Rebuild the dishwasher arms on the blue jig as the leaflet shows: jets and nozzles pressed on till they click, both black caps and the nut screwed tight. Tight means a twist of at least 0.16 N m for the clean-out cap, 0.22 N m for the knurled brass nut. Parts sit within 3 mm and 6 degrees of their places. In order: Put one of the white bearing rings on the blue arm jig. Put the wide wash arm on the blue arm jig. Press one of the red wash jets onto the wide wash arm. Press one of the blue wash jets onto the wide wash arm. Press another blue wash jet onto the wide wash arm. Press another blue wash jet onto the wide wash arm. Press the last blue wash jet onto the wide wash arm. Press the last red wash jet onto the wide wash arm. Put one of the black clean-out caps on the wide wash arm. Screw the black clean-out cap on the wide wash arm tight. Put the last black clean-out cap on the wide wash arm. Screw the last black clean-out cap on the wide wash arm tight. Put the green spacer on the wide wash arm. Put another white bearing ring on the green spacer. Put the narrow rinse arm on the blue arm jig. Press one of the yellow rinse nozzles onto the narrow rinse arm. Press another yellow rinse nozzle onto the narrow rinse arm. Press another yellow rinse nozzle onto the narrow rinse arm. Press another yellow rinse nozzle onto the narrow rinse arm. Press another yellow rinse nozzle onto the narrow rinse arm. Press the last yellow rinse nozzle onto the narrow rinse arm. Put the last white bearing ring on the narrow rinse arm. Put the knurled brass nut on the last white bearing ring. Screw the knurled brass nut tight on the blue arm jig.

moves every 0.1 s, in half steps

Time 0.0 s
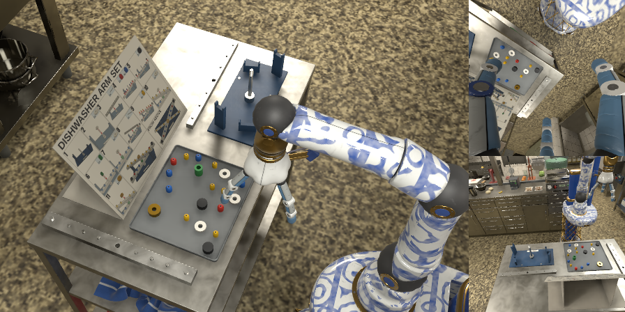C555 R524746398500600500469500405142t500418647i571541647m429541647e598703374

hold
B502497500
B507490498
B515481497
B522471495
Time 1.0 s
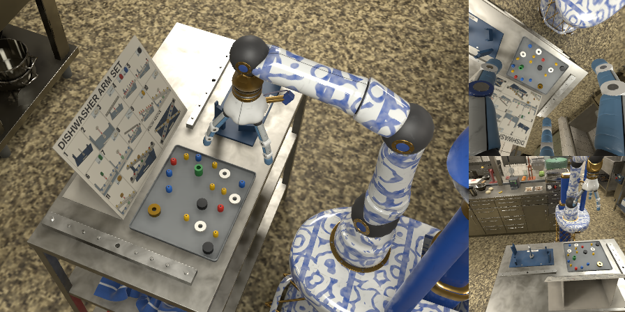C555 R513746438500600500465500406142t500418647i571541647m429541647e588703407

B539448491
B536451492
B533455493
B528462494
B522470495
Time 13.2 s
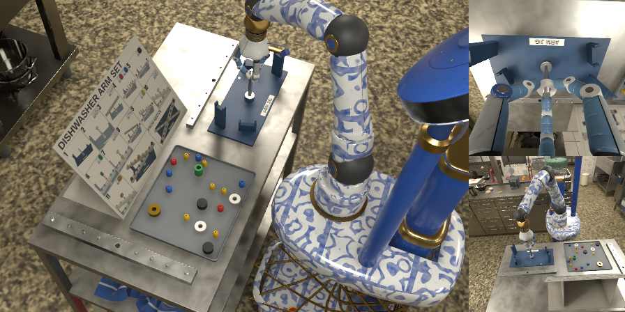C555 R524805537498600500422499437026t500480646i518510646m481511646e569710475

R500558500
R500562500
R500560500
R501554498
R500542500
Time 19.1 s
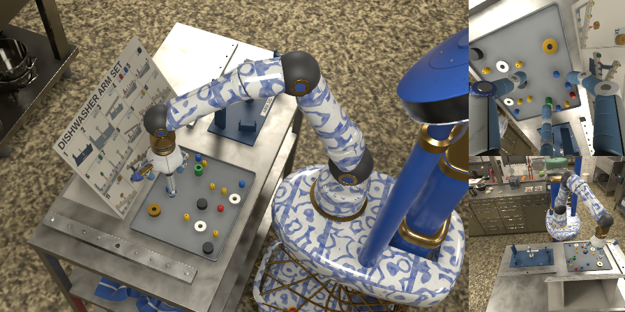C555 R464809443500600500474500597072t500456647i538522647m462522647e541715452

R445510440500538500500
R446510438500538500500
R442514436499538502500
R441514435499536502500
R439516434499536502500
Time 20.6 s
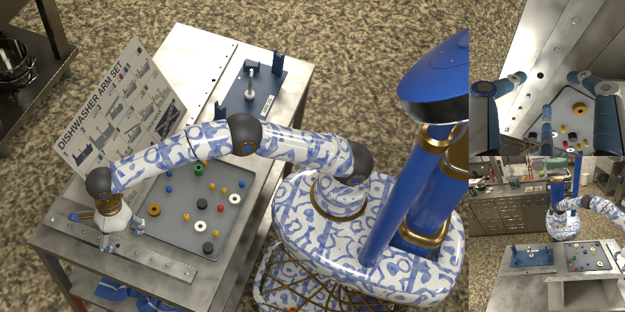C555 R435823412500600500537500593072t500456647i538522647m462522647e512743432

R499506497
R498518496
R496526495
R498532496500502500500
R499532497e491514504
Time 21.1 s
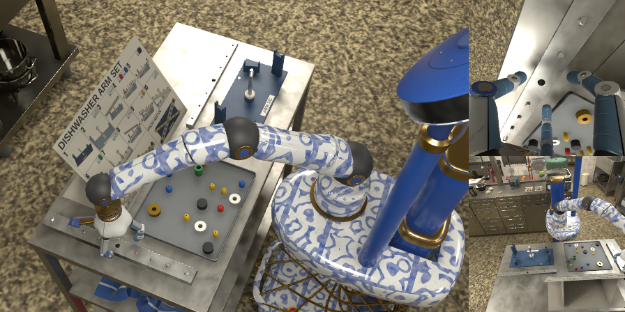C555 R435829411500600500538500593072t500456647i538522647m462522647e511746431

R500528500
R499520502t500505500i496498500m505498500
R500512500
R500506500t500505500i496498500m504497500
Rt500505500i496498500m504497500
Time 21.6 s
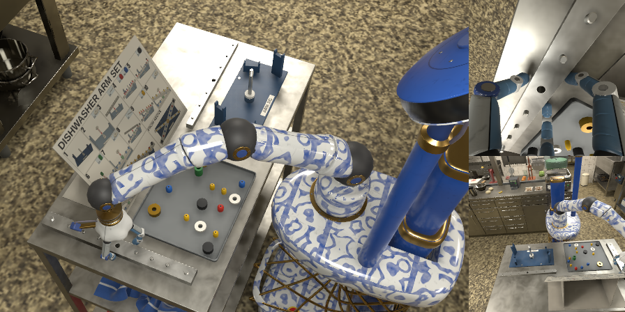C555 R434833411500600500538500592062t500461647i534520647m466519647e510748432

Rt500505500i496497500m504497500
Rt500502500i496497500m505497500
Rt500499500i496497500m505498500
Rt500499500i496498500m505497500
Ri495498500m505497500
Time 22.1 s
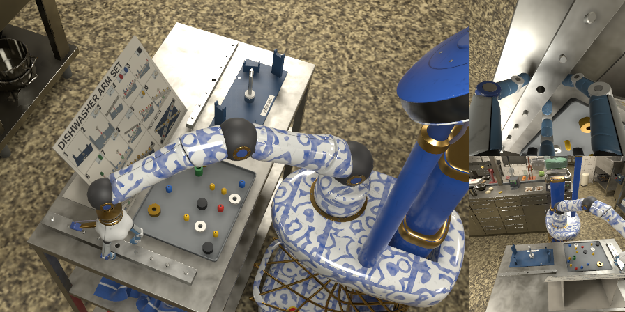C555 R434833411500600500538500592053t500462647i529517647m473516647e510748432

Ri495497500m501499500
Ri495497500
Ri495497500
Ri495496500
Ri495496499
Ri494495499
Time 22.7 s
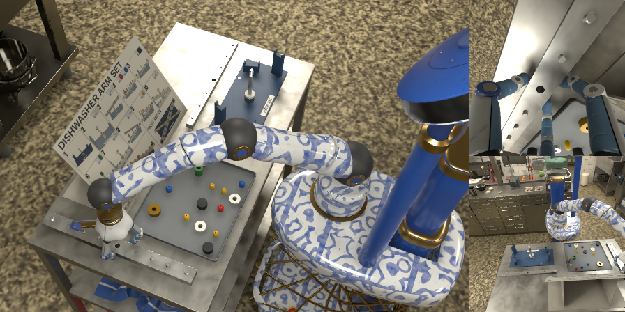C555 R434833411500600500538500592049t500462647i523515648m473516647e510747432

Ri494495499
hold
Ri494495499
Rt500505499i494494497m506497498
Rt500515496i483488491m517490493
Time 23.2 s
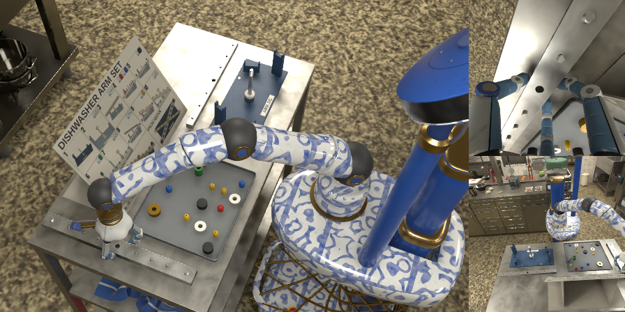C555 R434833411500600500538500592044t500462647i518514647m476515646e510747432

Rt500524492i475482483m526485486
Rt500527490i474480481m523484486
Rt500529489i482480486m515484491
Rt500528490i490480490m506485495
Ri493479491m504484495
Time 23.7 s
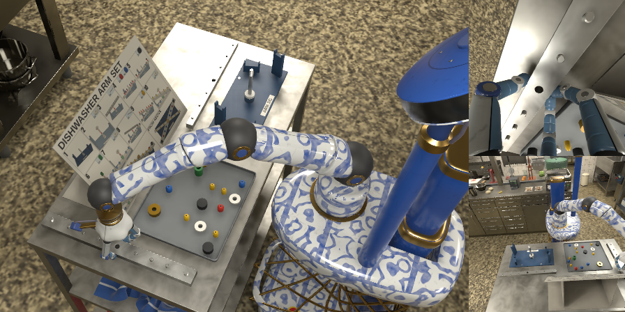C555 R434833411500600499538501593028t500462647i505512642m491512641e510748432

Ri493478490m504483494
hold
Rt500528489i494477490m503482494
Ri495477491m502482495
hold
Ri497477491m501483495
R499498502i498477492m500483496
hold
Rt500530489i499476492m498482496
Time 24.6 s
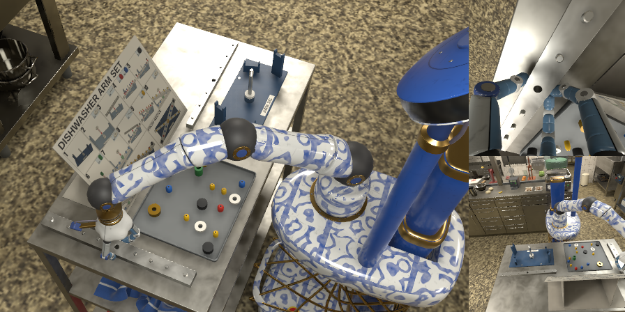C555 R434833411500600499538501593028t500461647i505510643m490510642e509748432

R502494501
R502474501i500477493m498482496
R502452501
R504436505
R510428511500498500500
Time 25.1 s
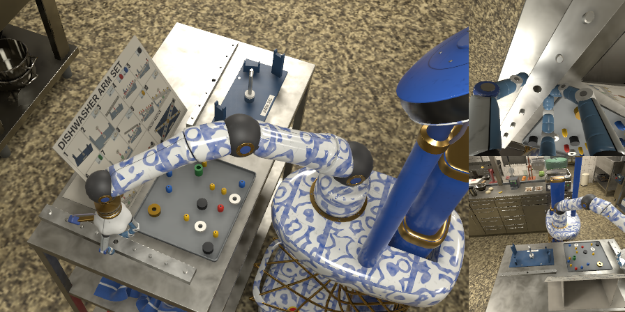C555 R435824412500600500538500593028t500460647i505510643m489509642e511744432

R517430522500488500500
R522438529500478500500
R526448534500470500500
R532454537500466500500
R534464541500464500500
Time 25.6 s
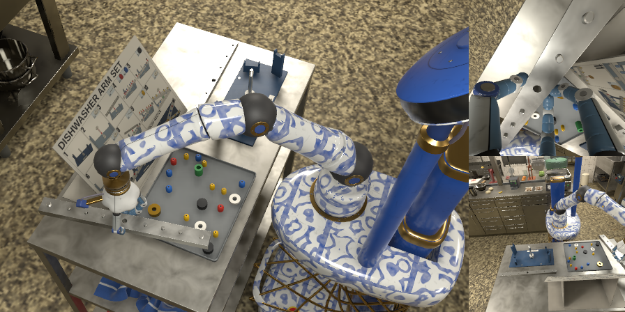C555 R442810420499600500515500599028t500460647i505509643m489509642e519733438

R533470543501462498500
R531476542499462497500
R532480540498462499500t500532488i501478494m498483496
R532482540500462500500
R532484540500462500500
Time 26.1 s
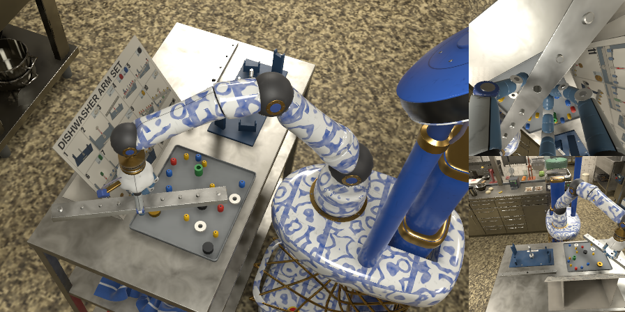C555 R450805431499600501480499598028t500460647i505510643m489509643e527724445

R532486540498464499500
R532488540498464499500
R531488539501462498500
R531490539501462498500
R529490538500464500500e526484527
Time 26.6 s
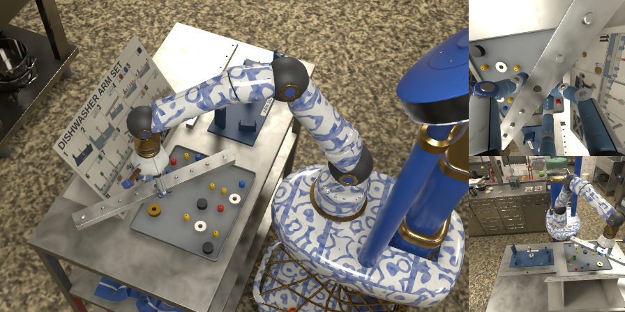C555 R459804441500600500448499585028t500460647i505510643m489509643e535718451

R531490539498464499500
R531490539498464499500
R532490537501464498500
R531490539501462498500
R531490542500462500500
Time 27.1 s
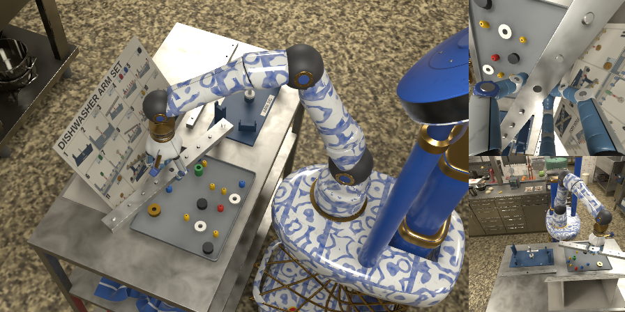C555 R466802451499600500422499563028t500460647i505510643m489509643e543714456

R531490542498462499500
R531488542499464497500
R532490544501464498500
R531490546500462500500
R534490548500462500500
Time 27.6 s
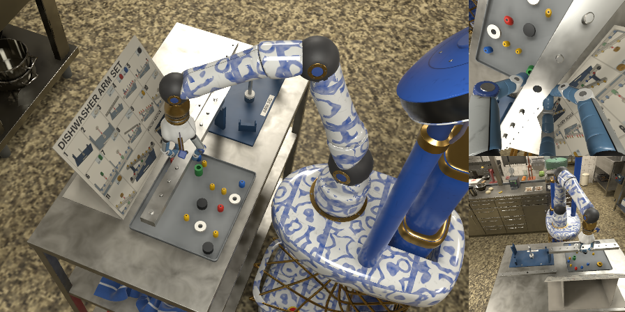C555 R475800463499600500405499532028t500460647i505510643m489509643e551711459

R534488552501464498500
R534488557501464498500
R538488562499466497500
R543486574498478499500
R549484587
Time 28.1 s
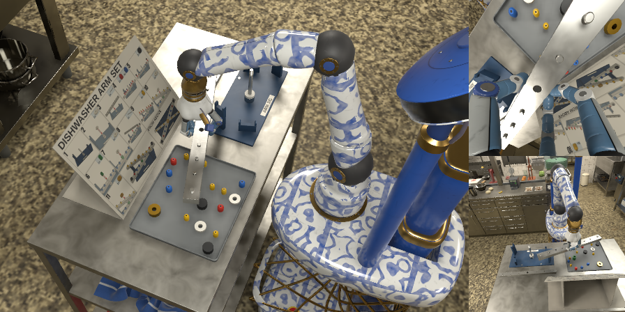C555 R485798480499600499400499506028t500460647i505510643m489509643e559708461

R551482595
R549482598
R547484602
R545484601
R544484600
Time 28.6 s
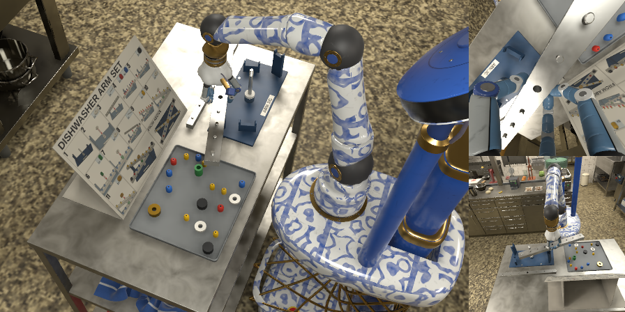C555 R497795503499600499400499506028t500460647i505510643m489509643e564708464

R545484601
R544484602
R544486600
R544488600e506516545
R542490594503500499500e507518548
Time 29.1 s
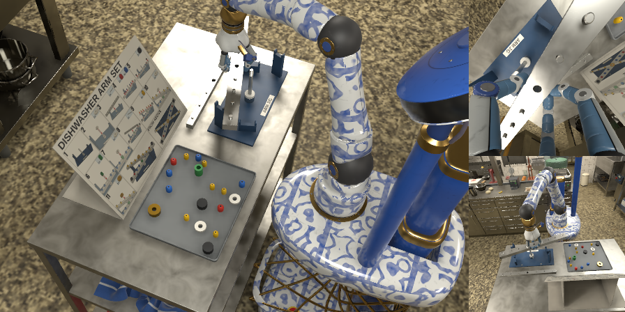C555 R510791532500600499400500506028t500460647i505510643m489509643e565711475

R532498572
R520504544
R508502521
hold
hold
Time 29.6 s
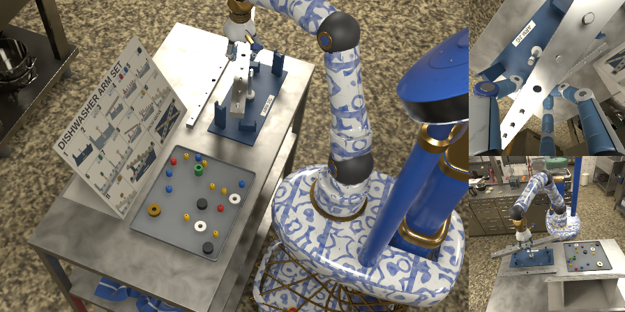C555 R514792541500600500400500506028t500460647i505510643m489509643e566714481

hold
hold
R507498495501500498500
R512500491
R516498489499498497500
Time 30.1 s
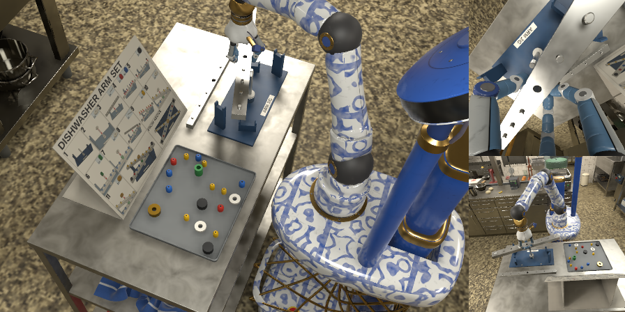C555 R515793540500600501400500506028t500460647i505510643m489509643e566713479

R516498489499498497500
R516498489
R516500489500500496500
R515504490500498496500
R514508492
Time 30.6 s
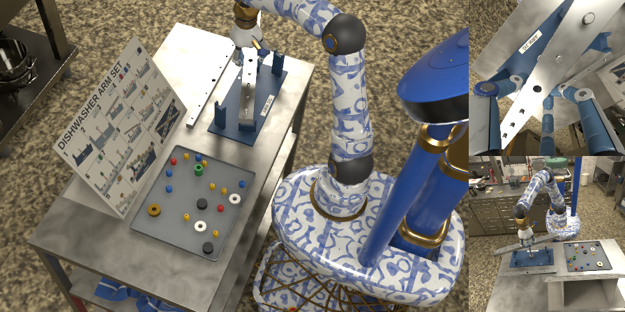C555 R519794538503600501400503505028t500460647i505510643m488509643e568711477

R511508493
R505508496
R500506500
R500504500
hold
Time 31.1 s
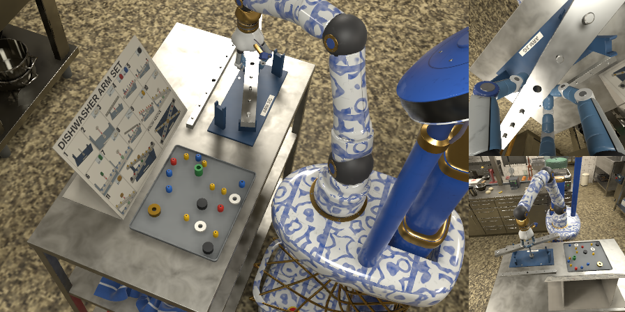C555 R520797537503600500400503504028t500460647i505510643m489509643e568711476

hold
hold
R500498500
R499500502
R499502502
R500504500
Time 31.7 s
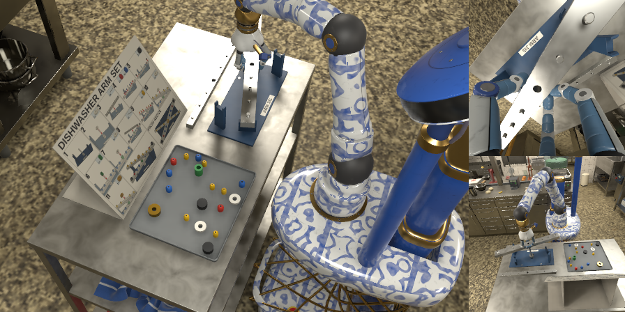C555 R520797537503600500400503504028t500460647i505510643m489509643e568711477

R501508498
R501508498
R500504500
hold
hold
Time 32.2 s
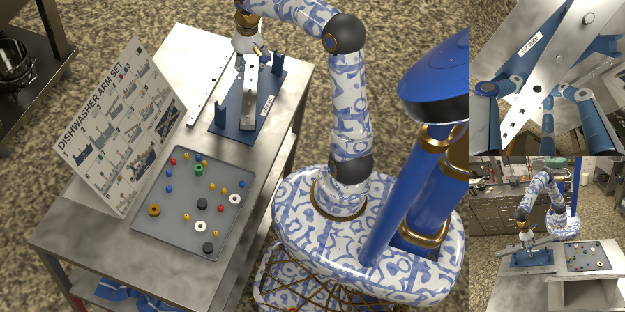C555 R520799537503600500400503504028t500460647i505510643m489509643e568712477

R501512498
R501530498
R500544500
R500550500
R500550500
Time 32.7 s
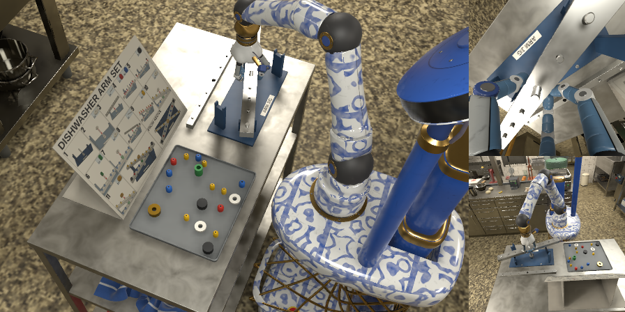C555 R520810537503600500400503505028t500460647i505510643m488509643e566713480

R503550499
R501546498
R501538498
R500526500
R500516500
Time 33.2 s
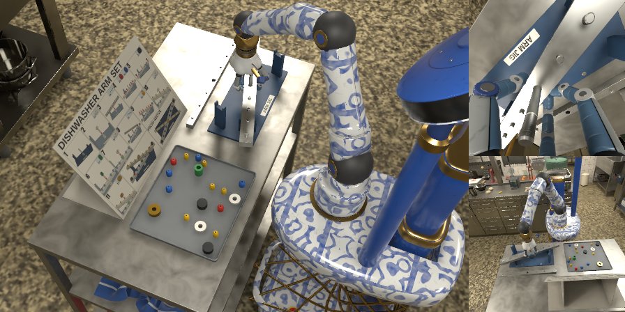C555 R520820537503600500400503504028t500460647i505510643m488509643e564716484

R501510498
R501508498
R500506500
R500506500
hold
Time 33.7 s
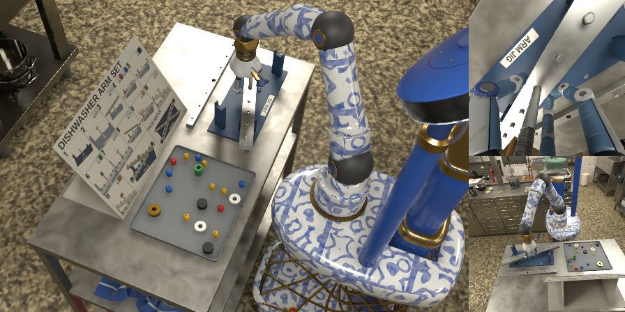C555 R520824537503600500400503504028t500460647i505510643m488509643e563717486

hold
hold
R502498501t500517495i498492497m501493498
Rt500501500i499500500m501500500
Rt500499500i501500500m499500500
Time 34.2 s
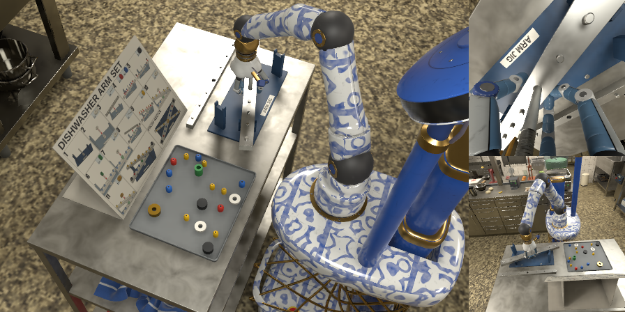C555 R520824537503600501400503504030t500459647i504511644m489511643e563717486

Rt500498500i502500500m498500500
Rt500499500i503500500m497500500
Rt500498500i504500500m497501500
Rt500492500i516505502m484507502
Rt500488500i530512502m473512503
Rt500492500i533512502m479509503
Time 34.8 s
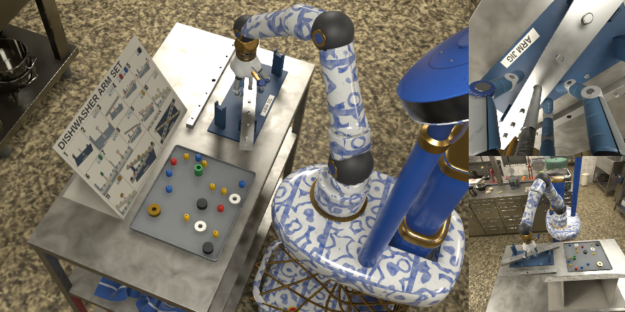C555 R520824537503600501400503504047t500452647i515514645m479515644e563717486

Rt500498500i519507501
Rt500503499i507502500
Rt500504499
Rt500504500
Rt500504500
Rt500505500i500499500
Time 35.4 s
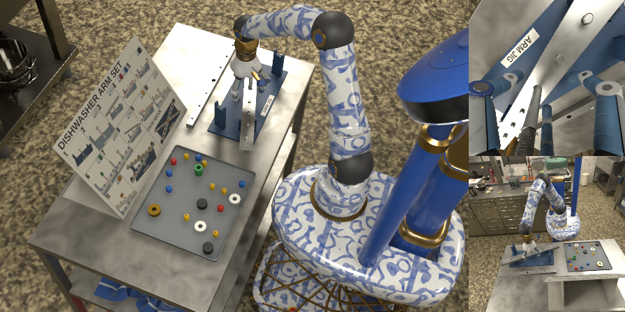C555 R520824537503600501400503504075t500452646i539523646m463522647e563717486

Rt500504500
hold
hold
R499490497
R501474491
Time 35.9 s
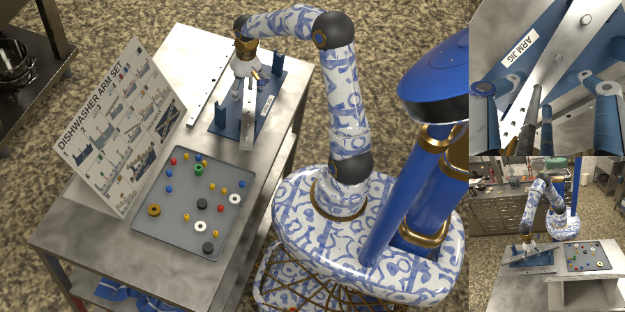C555 R520822537503600501400503504072t500456646i539522646m462522647e564717485

R501466475t500505500i495498500m505497500
R499468453t500511500i490495500m510494500
R500474428t500512500i490494500m510494500
R502480406t500512500i490494500m510494500
R501488392t500512500i490494500m510494500
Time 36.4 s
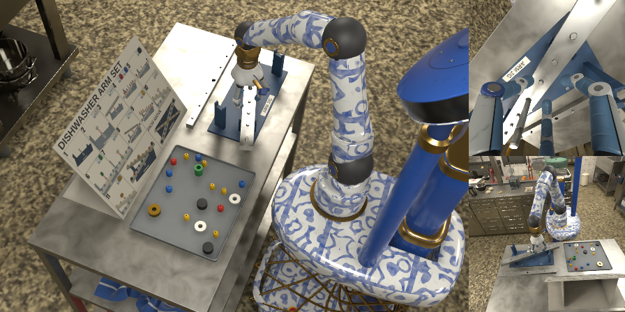C555 R520816522503600501400503504048t500469647i528516646m473516647e567710473

R499494386499500502500t500510500i490494500m506497500
R499498383t500505500i496498500m505497500
R496500384t500502500i496498500m503498500
R488502386t500503499i496498498m505497498
R482500385497500501500t500501500i499499500m502499500
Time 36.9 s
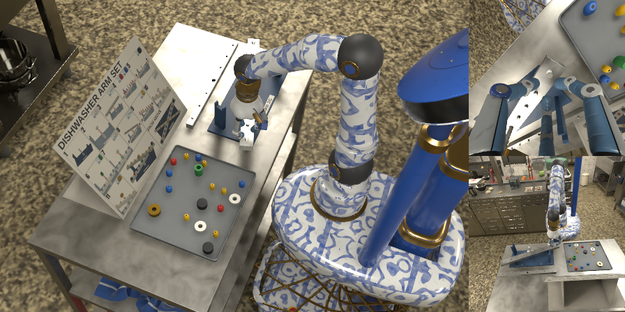C555 R518815489502600502400502504026t500479646i518511646m482510646e572705454

R477500385t500502499i498498499m503498499
R472500386t500505498i494497498m506496497
R465502389497500501500t500499501i500500501m499501501
R460502391t500498501
R459504392496500502500
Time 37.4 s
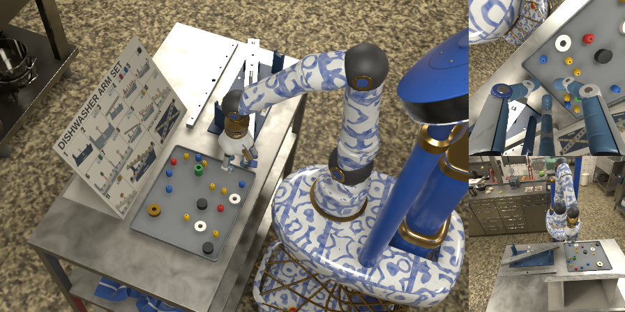C555 R511816463501600502400501504024t500480646i517510646m483510646e573704447

R456508393
R460516402m499500500
R468524421e454510527
R477530445
R488536470
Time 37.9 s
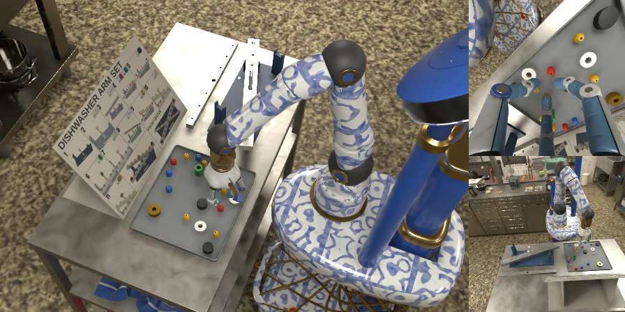C555 R501821440500600501400500504027t500479646i518510647m481511647e563706451

R495530485
hold
hold
R500500500
hold
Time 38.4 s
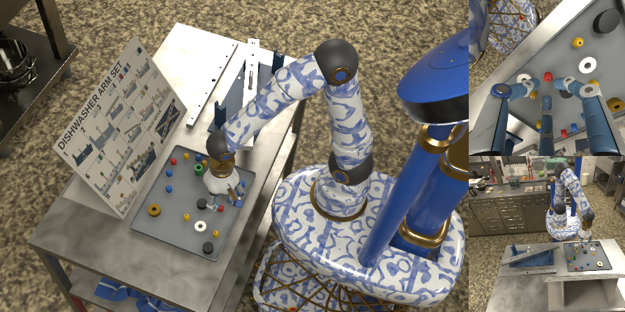C555 R501824439500600500400500504027t500479646i518510647m481511647e559707453

R498506499
R499518497
R499528497
R499532497
R499528497t500505500i495497500m505497500
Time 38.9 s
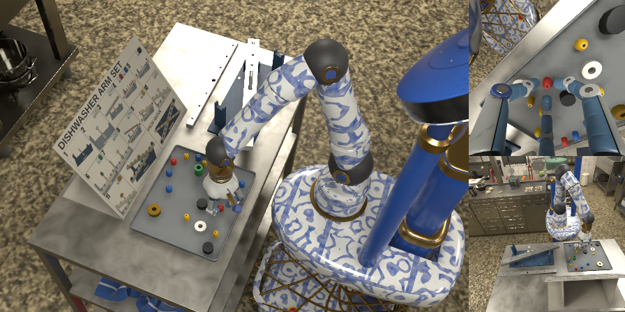C555 R501830438500600500400500504027t500479646i518510647m481511647e555709455

R500524500
R500516500t500505500i495497500m505497500
Rt500505500i495497500m505497500
Rt500502500i495497500m505497500
Rt500503498i495497497m505497497
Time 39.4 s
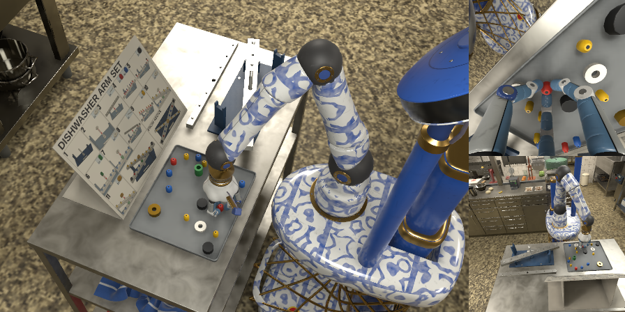C555 R501833438500600500400500504015t500484647i513507648m486507648e552710456

Rt500509495i488493492m513493492
Rt500515492i481489487m519489487
Rt500516492i480489487m520489487
R502490504
R502474508t500515492
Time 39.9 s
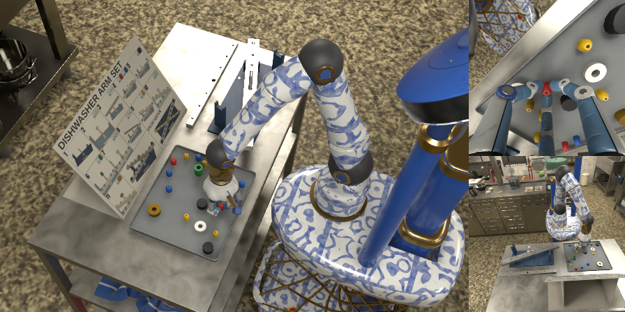C555 R501832439500600500400500504012t500486646i512507646m488507646e553710455

R507460523
R512456542
R520456565
R526456582
R529458593
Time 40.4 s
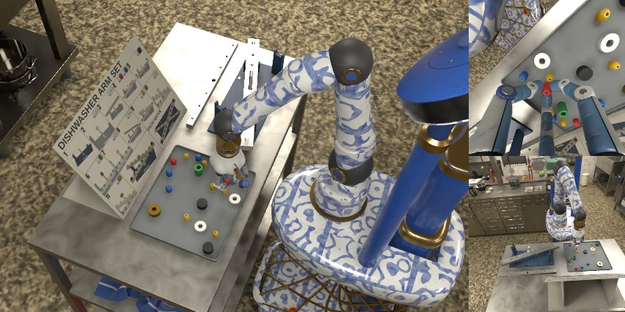C555 R506820454500600500400500504012t500486646i512507646m488507646e566705452

R530464599
R529466601
R531468602
R533470603
R533472603
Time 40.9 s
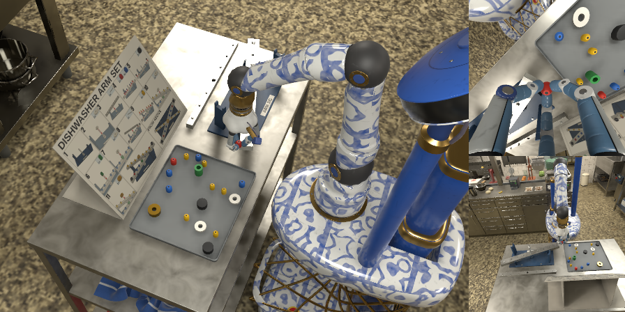C555 R514812480500600500400500504012t500486646i512507646m488507646e574704449

R531474602
R530478599
R525488584
R518502557i482488487m519488487
R510508531
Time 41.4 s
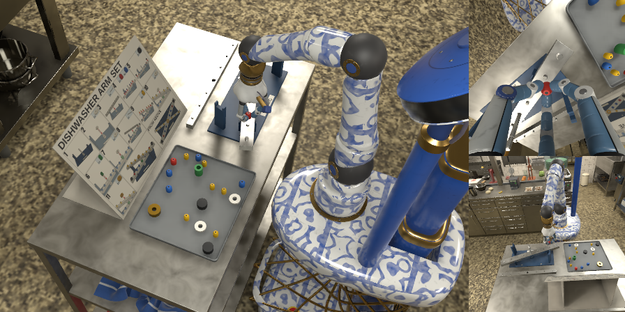C555 R521809501500600500400500504012t500486646i512507646m488507646e574704454

hold
R501500503
hold
hold
R499510497
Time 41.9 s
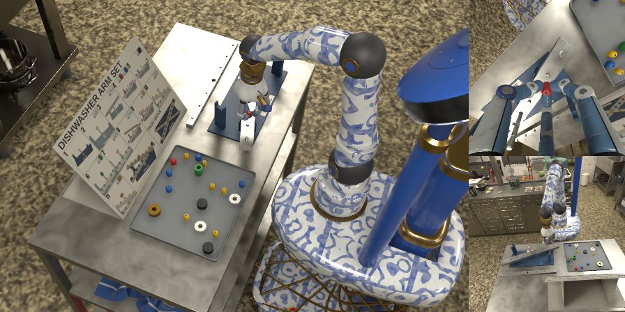C555 R521809501500600500400500504012t500485646i512507646m488507646e574705455

R499522495
R499528495
R499528497
R500524500
R500520500
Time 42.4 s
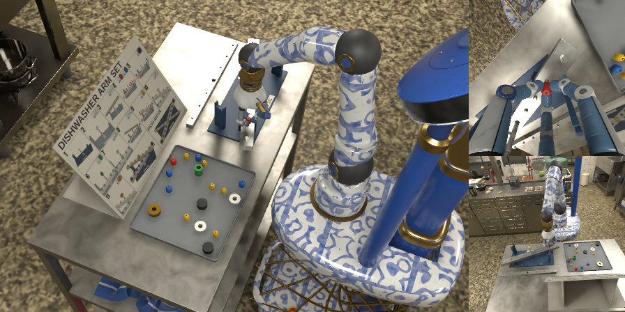C555 R521816501500600500400500504012t500485646i512507646m488507646e572705459

R500516500
R500514500
R502512501
R502512501
R500512500
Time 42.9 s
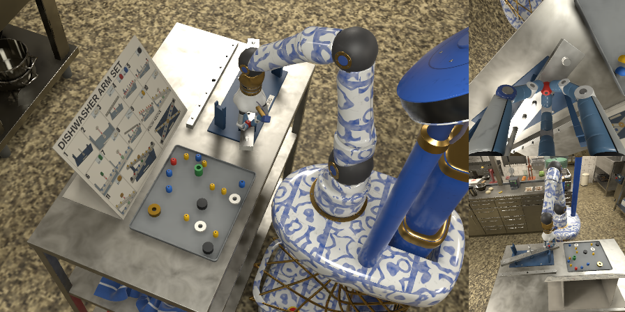C555 R521819501500600500400500504012t500486646i512507646m488507646e570706461

R500510500
R500508500
Ri483488489m518488488
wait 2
R501504498t500508497i491494495m510494495
R501502498t500501500i499500500m501500500
R500500500t500499500i501500500m499500500
R500496500t500498500i501500500m499500500
R500484496t500498499i502500499m499500499
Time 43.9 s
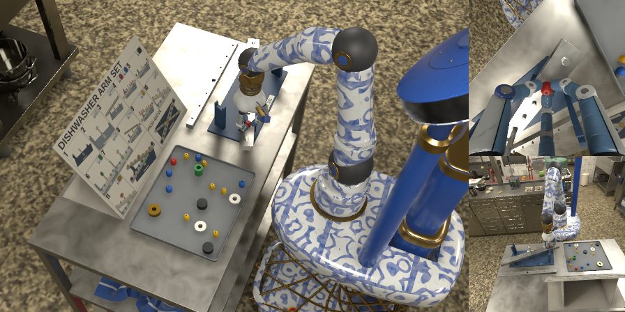C555 R521819501500600500400500504017t500483646i514508646m486508647e570706461

R499470490t500498499i502501499m498501499
R497468473499492502500t500496500i505503500m496503499
R496476456499484502500m496503500
R493486440500476500500t500497501m497502501
R490494429498470499500
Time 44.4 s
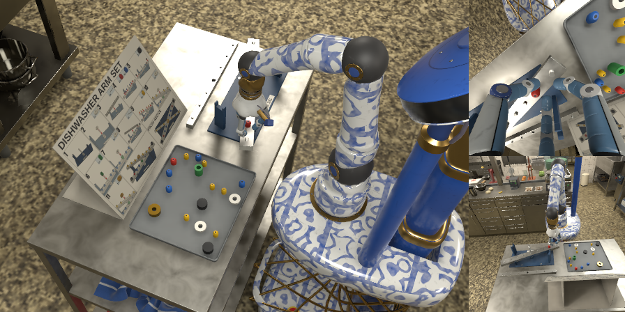C555 R520813490500600501400500491027t500479646i518510646m481511646e574704452

R490500427498466499500i501501501
R492504430498466499500
R494508431500466500500
R493510433500466500500
R493514433497466501500
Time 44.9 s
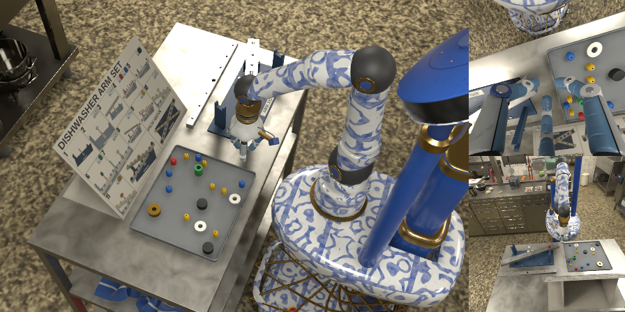C555 R517815472500600501408500461028t500478646i519511647m481511647e577704445

R492520435497466501500
R491528439498468499500
R494534448500474500500
R496536467499482502500
R498534483497488501500
